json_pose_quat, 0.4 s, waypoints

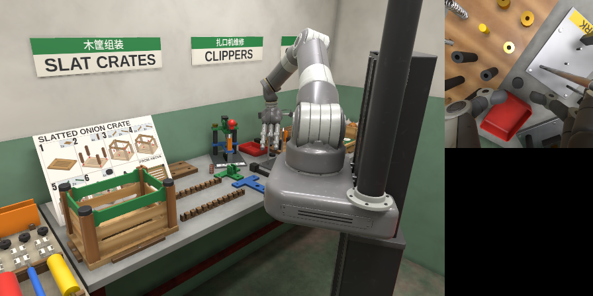R 264 -644 74, -10 0 -100, -3 100 0, 40, tips 0 -33 158, 30 125 157, 0 30 160, -30 124 156. Base. Camera 54 801 570, 29 -89 -34, -95 -31 0
{"arm": {"position": [0.264, -0.644, 0.074], "rotation": [0.049, 0.013, -0.999, 0.000], "gripper": 0.040, "thumb": [0.000, -0.033, 0.158], "index": [0.030, 0.125, 0.157], "middle": [0.000, 0.030, 0.160], "ring": [-0.030, 0.124, 0.156]}, "base": [0.000, 0.000, 0.000]}

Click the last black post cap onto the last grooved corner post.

{"arm": {"position": [0.263, -0.644, 0.064], "thumb": [0.000, -0.032, 0.158], "index": [0.030, 0.126, 0.157]}}
